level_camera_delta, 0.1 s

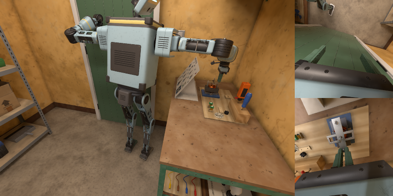R 605 450 1040, 0 100 0, 25 0 97, 8. L -463 234 1483, 0 100 1, -98 0 19, 110. Base. Camera 602, 1 52 85, 100 -1 0

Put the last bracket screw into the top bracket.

R500503500500500500492 L500500500 B500500500
